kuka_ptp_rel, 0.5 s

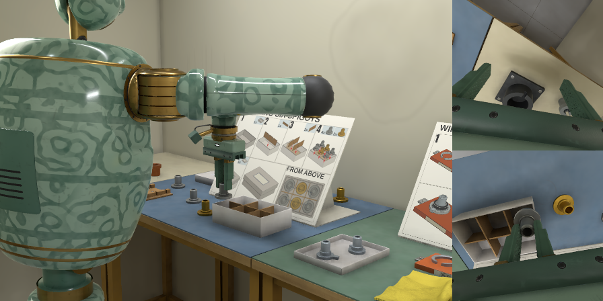R joints 98 58 -100 135 112 -99 124, 355 -217 100, 1 1 -100, 27 96 1, 20. L joints 104 68 -106 109 117 -94 70, 451 353 96, 0 -1 -100, -1 100 -1, 110. Torso joints 298. Base. Camera -888 -965 471, 84 50 -19, 51 -86 0

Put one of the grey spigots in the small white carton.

R: PTP_REL {A1 -1.16, A2 2.53, A3 -0.13, A4 -0.03, A5 -1.48, A6 0.64, A7 -2.68}
R: GRIP(11.7)
L: PTP_REL {A1 0.02, A2 0.00, A3 -0.01, A4 0.04, A5 0.00, A6 -0.02, A7 0.05}
